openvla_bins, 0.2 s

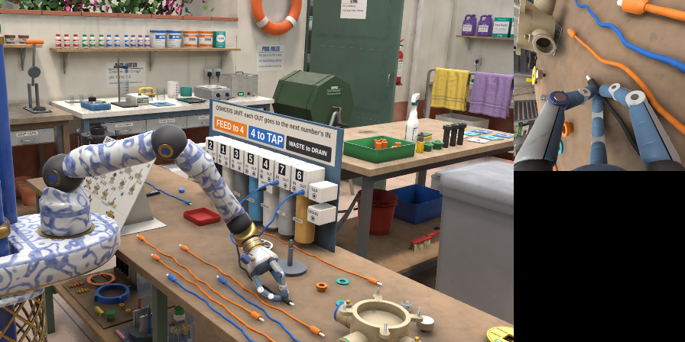R 68 341 1532, 48 75 -45, -39 64 66, 8, tips 0 -14 147, 11 2 146, -10 2 146. Base. Camera 741, 4 -96 -26

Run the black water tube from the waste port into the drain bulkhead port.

128 119 125 128 128 128 15 128 126 128 129 129 128 130 127 128 128 128 128
